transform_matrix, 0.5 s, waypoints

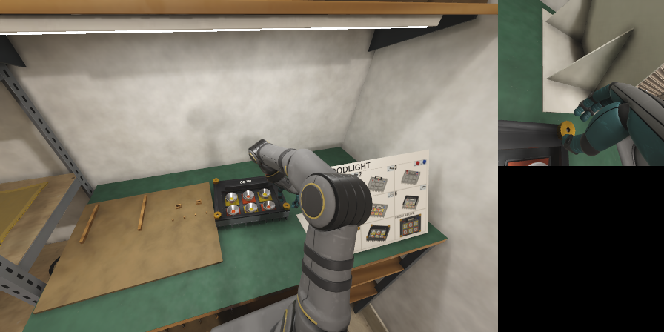R 416 -143 97, 1 0 -100, -70 -71 0, 31, tips 13 18 104, 17 61 105, 4 62 105. Base. Camera 22 132 619, 75 -24 -62, -31 -95 0
matrix: 0.713 -0.701 0.005 0.416 -0.701 -0.713 -0.001 -0.143 0.005 -0.003 -1.000 0.097; gripper: 0.031; thumb: 0.013 0.018 0.104; index: 0.017 0.061 0.105; middle: 0.004 0.062 0.105
base: 0.000 0.000 0.000

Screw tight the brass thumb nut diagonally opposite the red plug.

matrix: 0.992 -0.122 0.005 0.417 -0.122 -0.993 -0.002 -0.142 0.006 0.002 -1.000 0.078; gripper: 0.032; thumb: 0.013 0.017 0.105; index: 0.017 0.062 0.105; middle: 0.004 0.061 0.105
